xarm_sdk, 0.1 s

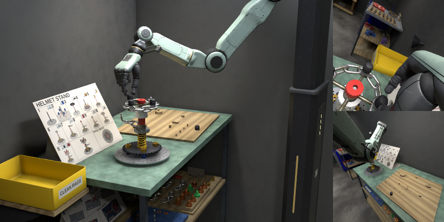R 521 494 281, -8 6 -99, 17 98 5, 14, tips 19 34 149, 21 80 150, 8 53 76, -13 51 67. Camera -607 2163 763, 48 -84 -27, -87 -49 0
arm.set_servo_cartesian([521.2, 493.6, 280.8, 177.1, -5.0, 170.2])
arm.set_gripper_position(101)
arm.move_thumb(19.0, 33.9, 148.6)
arm.move_index(20.7, 79.7, 150.1)
arm.move_middle(8.2, 53.5, 75.5)
arm.move_ring(-13.3, 50.5, 67.3)

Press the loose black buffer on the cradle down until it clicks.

arm.set_servo_cartesian([521.3, 493.8, 281.3, 177.1, -5.0, 170.2])
arm.set_gripper_position(103)
arm.move_thumb(19.0, 32.5, 148.6)
arm.move_index(20.8, 79.2, 150.1)
arm.move_middle(8.2, 52.4, 84.3)
arm.move_ring(-13.3, 49.9, 74.4)
